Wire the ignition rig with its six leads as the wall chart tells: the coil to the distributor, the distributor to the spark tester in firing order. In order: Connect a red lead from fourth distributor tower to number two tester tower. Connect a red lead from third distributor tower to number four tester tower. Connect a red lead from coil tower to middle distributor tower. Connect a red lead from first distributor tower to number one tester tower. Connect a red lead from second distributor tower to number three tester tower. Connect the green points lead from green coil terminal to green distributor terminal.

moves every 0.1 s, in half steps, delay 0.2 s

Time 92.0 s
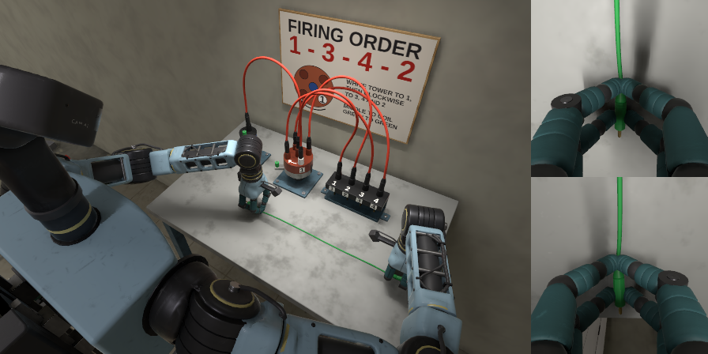C546 R571695347499600500555500583000t519493631i519503631m481511631r481489631e545629276 L482695406500600500444500417000t519507630i519497631m481490631r481511631e406648406

R478428485523522530500 L481430485482480466500t500483491i500526483m500526485r500473485e441508516
R470418487530530537500e496454449 L480420484476472457500t500481489i500529479m500529482r500470482e424512512
R462416496539536543500 L480418484474466449500t500479487i500532476m500532479r500467479
R453414509545542545500 L482418488476460443500t500478487i500533475m500533478r500466478
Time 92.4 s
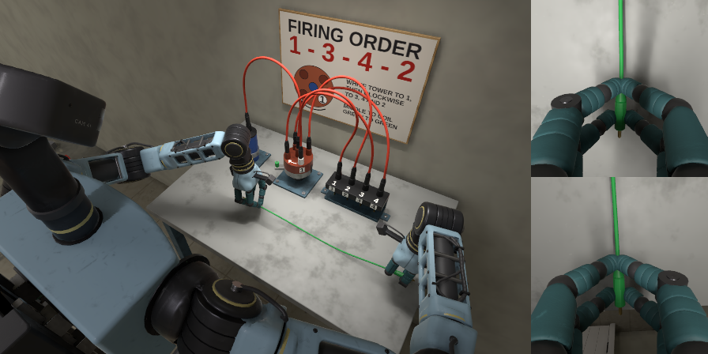C546 R567684345484598513565500576000t519493631i519503631m481511631r481489631e544624268 L480683403519598492454501411000t519507630i519497631m481490631r481512631e396650409

R441420523550544544500 L487424494479458438500
R431426538554544541500 L490430500480460436500
R423438557555538540500 L491448513485472444500
R419450573555532537500 L489466527488484453500
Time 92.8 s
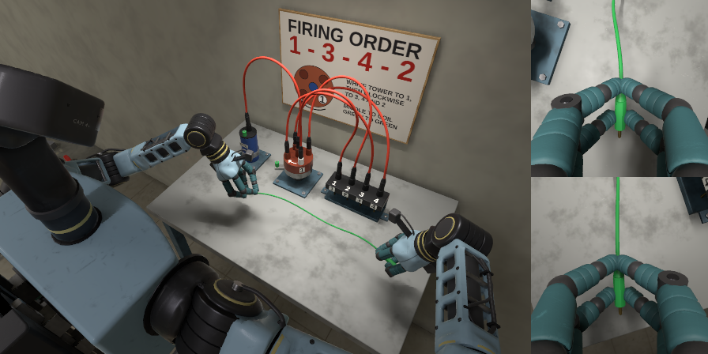C546 R559671349469585542580500559000t519493631i519503631m481511631r481489631e542615259 L479671402551585488474502403000t519506630i519497631m481490631r481511631e383653407

R413462586554528531500 L488478540492492458500
R408470597553526529500t499520488i500471478m500470481r500530481 L485480548492494461500
R403476601551528525500t499514492i500479486m500478488r500522488 L481478553494494459500
R399480603549530521500t500508496i500488493m500487494r500513494 L478478558495494461500
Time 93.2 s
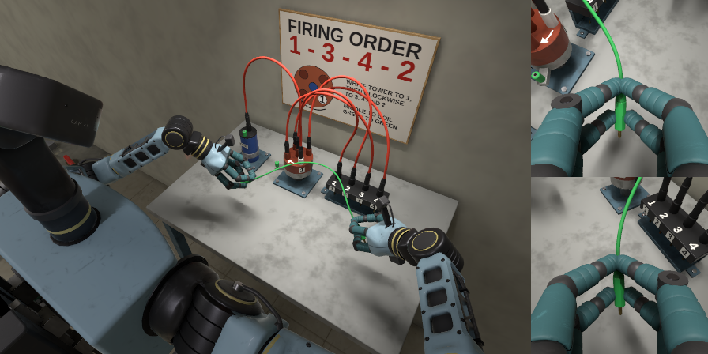C546 R542661365465555576591501541000t519493631i519503631m481511631r481489631e540609253 L478663408576564488485500401000t519506630i519497631m481490631r481511631e366657401

R399486606545532516500 L476476561495492461500
R400490609544534513500t500517491i500476484m500475486r500525486 L475476565494492462500
R399492613543536512500t500523486i500467475m500467478r500534478 L476474568496490463500
R400492616540538508500m500467478 L475474573497490462500
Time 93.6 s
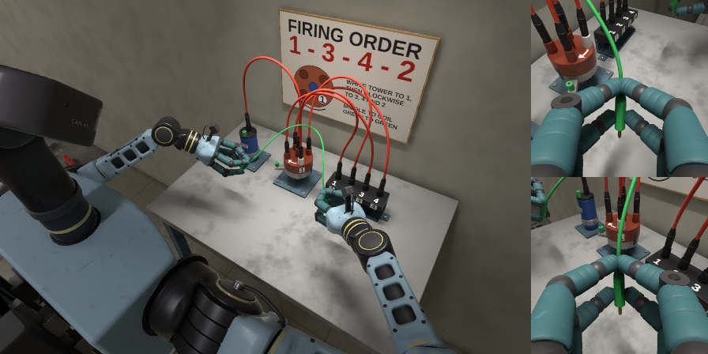C546 R525658385477528593597502524000t519493630i519504630m481511631r481489631e542621260 L474659418589544490489499401000t519506630i519497631m481490631r481511631e358658396

R400498616538542504500 L475474577497490462500
R404506616535548502500e444650643 L476474578497490462500
R411512614532554500500t500519488i500471479m500470481r500530481e408654648 L478476579499488463500
R421516610530558499500t500513493i500479487m500478488r500522488e376638651 L480476576499488463500
